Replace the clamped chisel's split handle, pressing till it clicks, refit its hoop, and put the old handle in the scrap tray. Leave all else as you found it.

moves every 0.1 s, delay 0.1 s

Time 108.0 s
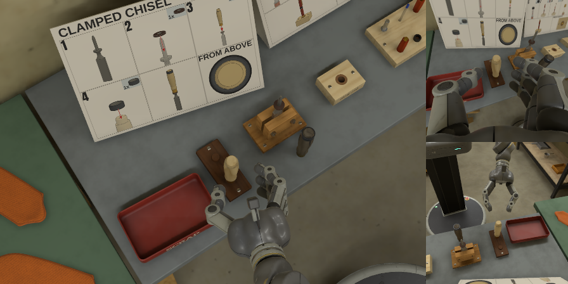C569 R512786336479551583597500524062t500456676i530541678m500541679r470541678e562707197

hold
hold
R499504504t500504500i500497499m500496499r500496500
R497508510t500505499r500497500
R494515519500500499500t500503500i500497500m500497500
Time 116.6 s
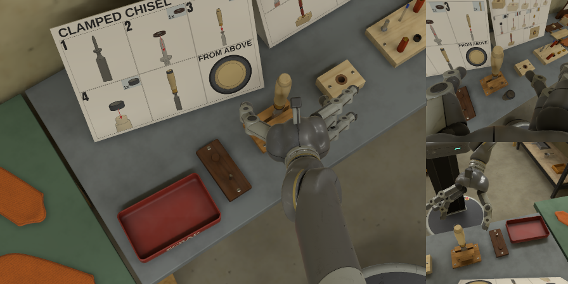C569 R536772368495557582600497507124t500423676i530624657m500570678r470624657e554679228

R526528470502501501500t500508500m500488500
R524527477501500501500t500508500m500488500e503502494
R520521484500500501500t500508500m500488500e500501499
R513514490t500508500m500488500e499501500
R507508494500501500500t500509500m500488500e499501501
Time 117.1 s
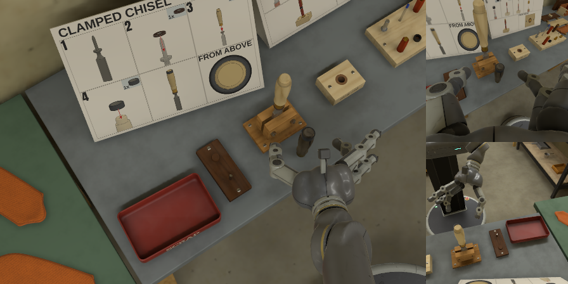C569 R548784355494554584600499507099t500432676i530624657m500554678r470624657e555681223

R503504497t500510500m500488500e500500501
R501502499500500500500t500510500m500495500e500500501
Rt500510500m500495500e499500500
Rt500509500
Rt500511500
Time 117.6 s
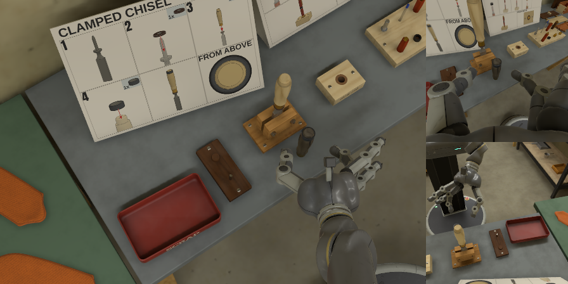C569 R549786353495554584600500506071t500447676i530624657m500541678r470624657e555681224

Rt500511500
Rt500503499i500499501m500493499r500499500
Rt500509498i500497503m500482496r500497503
R500501502t500505500i500501500m500497500r500501499
R500503506m500502501
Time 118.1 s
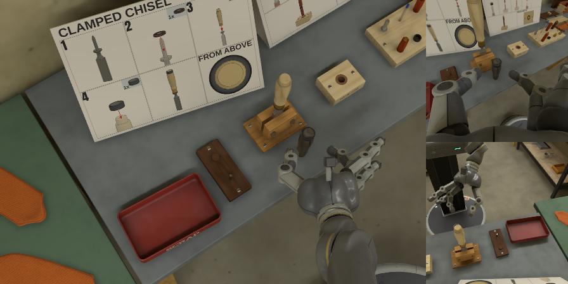C569 R549786353495554584600500507048t500458675i530623658m500529676r470621660e554681224

R500508513t500504501r500503497
R500513521499500501500t500502500i500498502m500497500r500499500
R499516525t500503500i500499500m500501500r500500499
R499514523r500501499e484505533
R499510517t500501500i500501499e489506523
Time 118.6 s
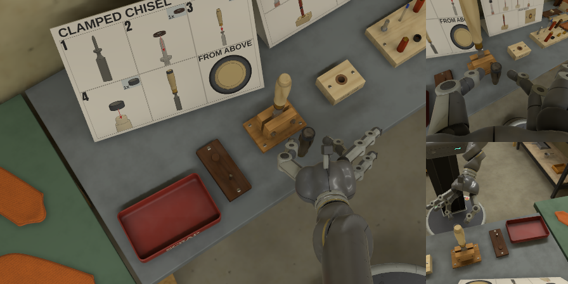C569 R549792363495555584600500506047t500462676i530623659m500532678r470623658e546682241

R499506509i500503497
R500503505i500503497
Ri500505496
Ri500503497
hold
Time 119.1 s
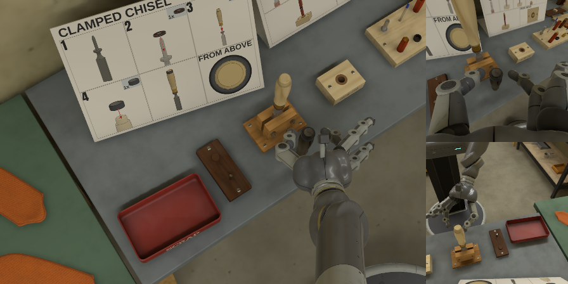C569 R549795367494555584600500506048t500463676i530621660m500534678r470625657e545683245

Ri500504496
Rt500507500i500504496m500494500
Rt500512500m500488500
Rt500512500
Rt500505500m500497500
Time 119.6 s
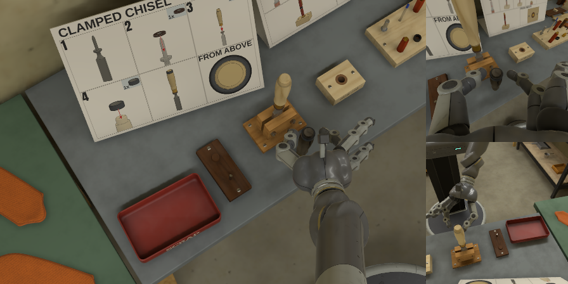C569 R549795367494555584600500506034t500470676i530620661m500527678r470625657e545683245

Rt500505498i500503497m500493498r500498502
Rt500509497i500500499m500486495r500494505
Rt500513495i500496503m500479492r500493506
Ri500494504m500481494r500492506
R500498500t500513496i500495504m500482494r500492506
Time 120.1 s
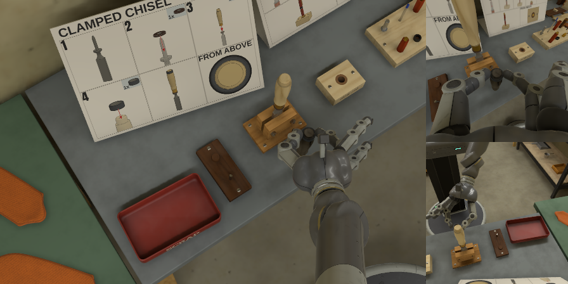C569 R549795367494555584600500506024t500475675i530616665m500522677r470620661e545683245

R500494500i500497502r500492506
R501489500r500492505
R501486500r500492505
R500482501i500501499r500492505
R498473502r500492505
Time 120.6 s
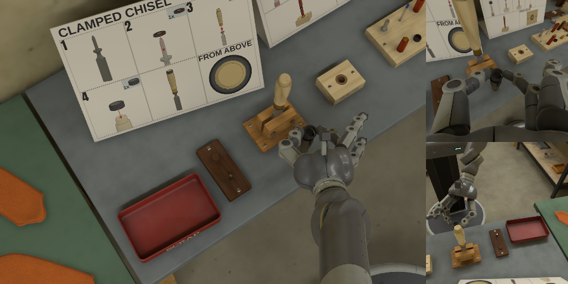C569 R549790367494555583600500506024t500475675i530605672m500522677r470607670e548677243

R496463503r500492505
R496454505r500492504
R494450507
R490451511
R484458518
